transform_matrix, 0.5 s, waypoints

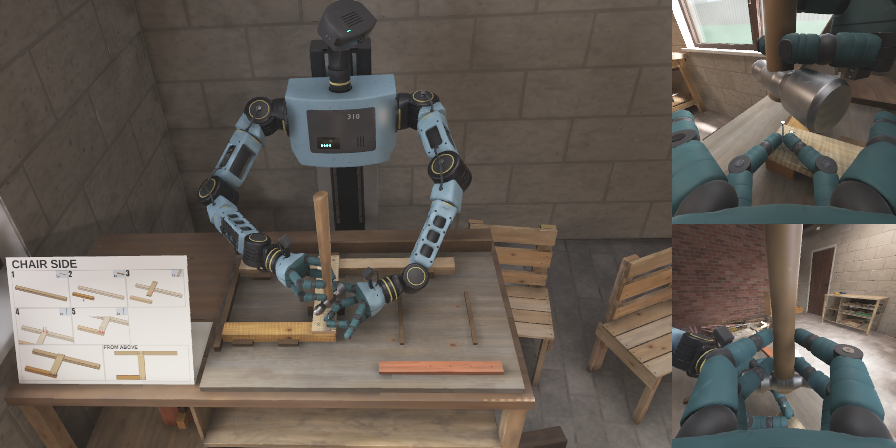R 679 -28 183, 60 80 1, 80 -60 2, 16, tips 19 -16 130, 19 16 131, -19 17 131, -19 -17 130. L 678 -26 89, 40 -91 -12, -92 -40 0, 112, tips 19 92 115, 19 -92 115, -19 -9 132, -19 7 132. Base. Camera 1608 74 1083, -79 -6 -61, -3 100 -6
right matrix: -0.018 0.798 0.602 0.679 0.001 -0.603 0.798 -0.028 1.000 0.015 0.010 0.183; gripper: 0.016; thumb: 0.019 -0.016 0.130; index: 0.019 0.016 0.131; middle: -0.019 0.017 0.131; ring: -0.019 -0.017 0.130
left matrix: 0.050 -0.916 0.399 0.678 -0.111 -0.402 -0.909 -0.026 0.992 0.001 -0.122 0.089; gripper: 0.112; thumb: 0.019 0.092 0.115; index: 0.019 -0.092 0.115; middle: -0.019 -0.009 0.132; ring: -0.019 0.007 0.132
base: 0.000 0.000 0.000

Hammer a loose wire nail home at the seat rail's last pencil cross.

right matrix: -0.003 0.798 0.602 0.679 0.002 -0.602 0.798 -0.028 1.000 0.004 0.000 0.184; gripper: 0.001; thumb: 0.019 0.008 0.118; index: 0.018 -0.021 0.107; middle: -0.020 -0.020 0.107; ring: -0.020 0.020 0.107
left matrix: 0.051 -0.916 0.399 0.678 -0.111 -0.402 -0.909 -0.026 0.993 0.002 -0.122 0.087; index: 0.019 -0.091 0.115; middle: -0.019 -0.008 0.132; ring: -0.019 0.006 0.131
